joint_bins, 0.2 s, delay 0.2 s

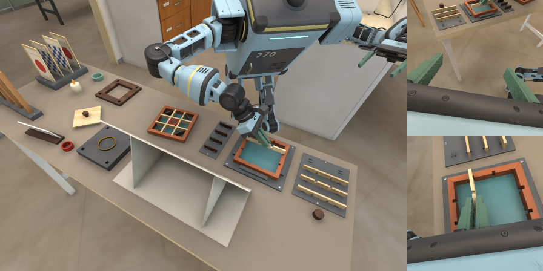R joints 109 64 -87 116 -100 39 1, 551 -198 57, 45 56 -69, 78 -62 1, 5. L joints 9 66 46 134 -60 70 -44, 370 297 199, 36 -78 -52, -93 -32 -17, 110. Torso joints 337. Base. Camera 970 -506 623, -65 12 -75, 17 98 1

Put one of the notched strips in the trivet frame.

126 128 128 128 127 126 130 0 128 128 128 128 128 128 128 255 128 128 128 128
